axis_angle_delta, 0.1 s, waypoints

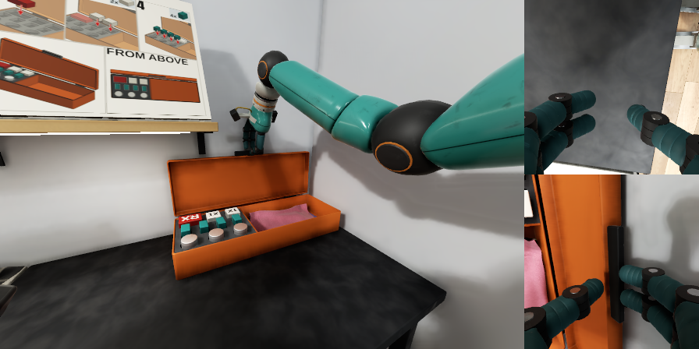R 718 -246 267, 61 0 -79, 79 1 61, 13, tips 0 -16 145, 12 15 147, -12 15 147. L 359 158 100, 13 0 -99, -99 1 -13, 26, tips 0 22 145, 12 -22 146, -12 -21 146. Base. Head -25 15. Camera 193 -39 329, 88 -41 -26, -42 -91 0

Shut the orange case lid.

right position: 0.3 0.0 -0.5; rotation: 0.14 -0.99 0.09 0.4; gripper: 1.3; thumb: 0.0 0.0 0.0; index: 0.0 -0.1 0.0; middle: 0.0 0.0 0.0
left position: 0.1 0.0 0.0; rotation: 0.10 -0.99 0.10 0.4; gripper: 2.7; thumb: 0.0 0.0 0.0; index: 0.0 0.0 0.0; middle: 0.0 0.0 0.0
base: 0.0 0.0 0.0
head: 0.2 0.4
